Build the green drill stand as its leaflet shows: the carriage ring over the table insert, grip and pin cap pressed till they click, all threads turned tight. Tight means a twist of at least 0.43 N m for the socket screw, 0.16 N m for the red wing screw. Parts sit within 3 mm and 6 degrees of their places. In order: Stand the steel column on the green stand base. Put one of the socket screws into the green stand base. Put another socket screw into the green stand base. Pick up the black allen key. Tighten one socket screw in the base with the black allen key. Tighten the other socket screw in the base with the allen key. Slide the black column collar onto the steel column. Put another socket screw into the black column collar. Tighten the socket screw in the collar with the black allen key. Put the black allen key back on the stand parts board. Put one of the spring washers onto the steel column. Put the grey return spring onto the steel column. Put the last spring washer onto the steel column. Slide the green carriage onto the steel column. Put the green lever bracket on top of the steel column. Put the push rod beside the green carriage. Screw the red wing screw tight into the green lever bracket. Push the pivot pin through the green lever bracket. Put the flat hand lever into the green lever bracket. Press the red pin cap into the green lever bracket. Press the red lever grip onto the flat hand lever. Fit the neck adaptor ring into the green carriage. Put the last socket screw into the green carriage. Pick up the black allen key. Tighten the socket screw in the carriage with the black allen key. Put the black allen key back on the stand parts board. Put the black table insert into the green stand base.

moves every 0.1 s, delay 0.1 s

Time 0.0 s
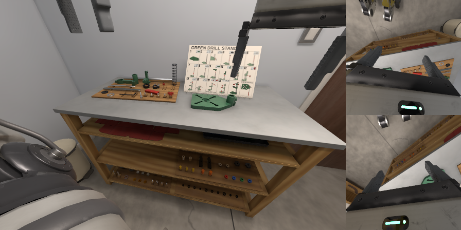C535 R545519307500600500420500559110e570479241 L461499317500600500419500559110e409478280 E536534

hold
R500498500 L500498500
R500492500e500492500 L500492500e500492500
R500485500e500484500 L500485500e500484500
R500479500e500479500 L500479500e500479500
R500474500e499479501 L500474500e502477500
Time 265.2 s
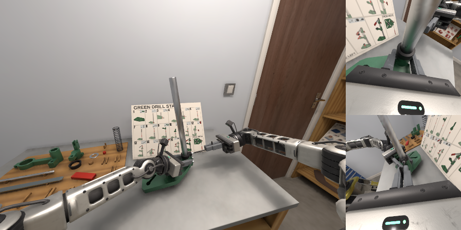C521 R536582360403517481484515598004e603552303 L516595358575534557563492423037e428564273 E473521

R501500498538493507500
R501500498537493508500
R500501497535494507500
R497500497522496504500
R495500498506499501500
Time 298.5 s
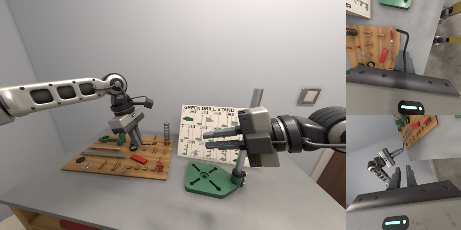C521 R523539312417537542532593482015e627539249 L465565342522597508474514404004e402519285 E495520

R538485489516496490500 L458527517508496503500
R539485490517496491500 L459527516508496503500
R539485491517496491500e500502457 L459527516508495503500
R539486492517496491500e498507464 L459528517508495503500
R539487493517496492500 L459528517508496503500
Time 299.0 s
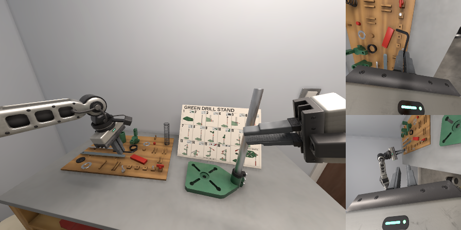C521 R541532306421538548547588509015e628537229 L444578350516596522480525405004e393525280 E495520

R539488493517496493500 L459528517508496503500
R539490494517497492500 L460530516509495502500
R539490495517497492500 L462530516509495502500e490511490
R538491496517496493500 L469529513508495503500
R538492497518496493500 L478525510508496502500
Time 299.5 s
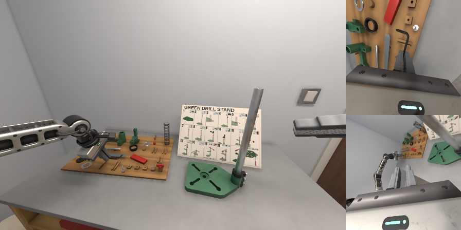C521 R564525302423532555558570541015e625544212 L421596360509592539487540409004e386534274 E495520

R538493497518497493500 L487517506506497501500
R537494497518498493500e496515493 L494508502
R536495497518498494500e497516497 L499502501
R536496498518498494500
R536496498518498494500 L500500500
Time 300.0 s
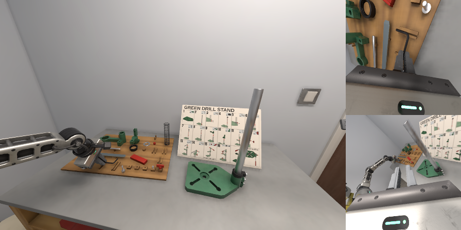C521 R582522301423523559562547562015e623550208 L416602362506589545489545412004e385536273 E495520

R535496498519499494500
R535497498518499494500
R535498499518500494500
R533499500518500495500
R530499499516500495500
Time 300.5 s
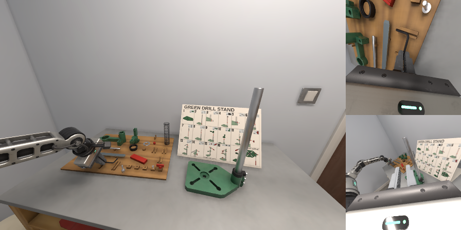C521 R603520300424509564565513575015e622556210 L416602362506589545489545411004e385536273 E495520

R520499499510500497500
R509500500505500499500e500505505
R503500501
hold
hold
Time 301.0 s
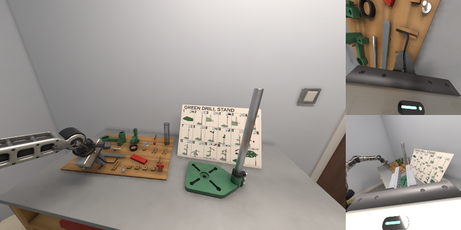C521 R611520299424503565565500576015e622558212 L416602362506589545489545411004e385536273 E495520

hold
L501507499500499501500
L501513499
L501513499
L500509500
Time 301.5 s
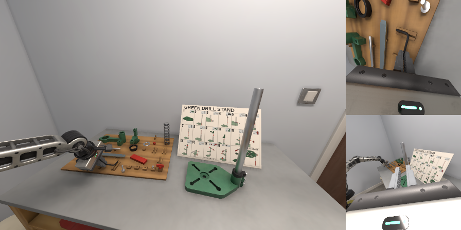C521 R611520299424503565565500576015e622558212 L416606362505589545490545411004e385538273 E495520

L500505500
hold
hold
R500500500500500499506 L500500499500500500510
L500500499500500500506
hold
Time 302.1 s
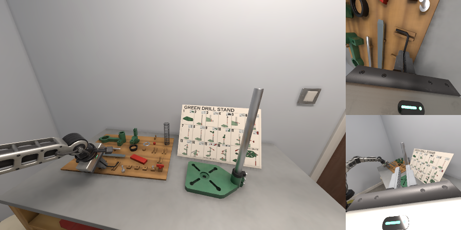C521 R611520299424504565565500576022e623558212 L416607362505589545490545411009e385538273 E495520

hold
R498502501 L500498500
R487509506496497495500 L499489495501500499500
R475517512492494490500 L500478489501499498500
R467520514491492487500 L503473487502498492500
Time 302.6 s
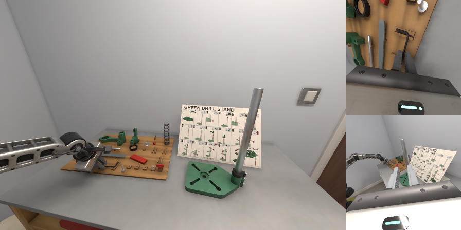C521 R607523301422510562563500578021e623557212 L416604360506589546490546412010e384538272 E495520

R466521514491491486500 L508473488503498485500
R464520513492491486500 L510473488504498482500
R463520512492491486500 L513470487504498481500
R462520512493491486500 L515468486503498481500
R460521512494490485500 L516467485502498481500
